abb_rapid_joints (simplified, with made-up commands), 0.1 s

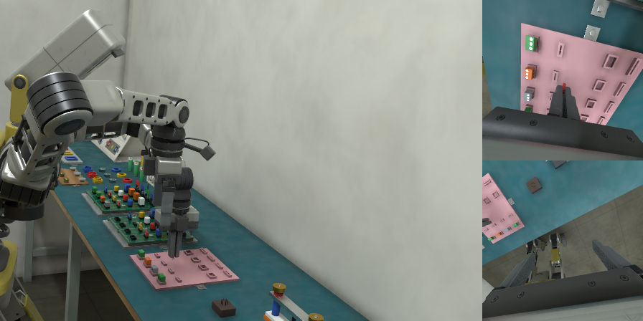R joints -13 131 34 123 -49 81 -133, 321 -243 284, 0 0 -100, 0 -100 0, 110. L joints 97 27 -113 102 -88 67 -3, 418 77 48, 1 -4 -100, 97 23 0, 4. Torso joints 378. Base. Camera 133 -1406 695, 28 93 -24, 96 -26 12
T_ROB_R: MoveAbsJ [-13.5,130.8,33.9,122.8,-48.7,80.7,-133.5], v10, fine, tool0;
T_ROB_R: g_MoveTo 110.0;
T_ROB_L: MoveAbsJ [96.6,26.9,-112.6,102.3,-87.9,67.0,-3.1], v10, fine, tool0;
T_ROB_L: g_MoveTo 3.8;
Set_torso [378.5];
Set_base [0.0,0.0,0.0];

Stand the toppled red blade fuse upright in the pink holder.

T_ROB_R: MoveAbsJ [-13.5,130.7,33.9,122.7,-48.7,80.7,-133.5], v10, fine, tool0;
T_ROB_L: MoveAbsJ [98.7,14.1,-116.5,94.1,-82.5,80.2,-0.3], v600, fine, tool0;
T_ROB_L: g_MoveTo 0.0;
Set_base [-0.1,0.0,0.0];
